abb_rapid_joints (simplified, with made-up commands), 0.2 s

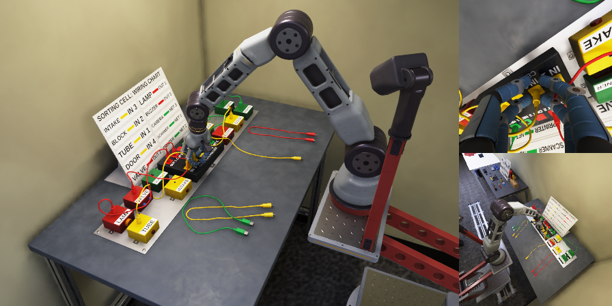R joints -10 31 107 -15 34 -36, 873 63 68, 17 -11 -98, 54 84 0, 11, tips 18 -14 147, 18 13 147, -18 15 147, -18 -14 146. Torso joints 345. Base. Camera 270 1028 930, 35 -72 -60, -91 -42 -2
MoveAbsJ [-9.9,31.1,107.2,-14.9,33.7,-35.7], v10, fine, tool0;
g_MoveTo 11.0;
Set_thumb [18.3,-14.1,146.8];
Set_index [18.4,13.0,146.6];
Set_middle [-18.4,15.4,146.7];
Set_ring [-18.4,-14.3,146.4];
Set_torso [345.1];
Set_base [0.0,0.0,0.0];

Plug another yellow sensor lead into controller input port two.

MoveAbsJ [-9.9,31.2,107.1,-14.8,33.8,-35.8], v10, fine, tool0;
g_MoveTo 23.9;
Set_thumb [18.3,-20.1,146.1];
Set_index [18.4,19.7,146.1];
Set_middle [-18.4,20.2,145.5];
Set_ring [-18.4,-21.2,146.1];
Set_base [0.0,0.1,0.0];
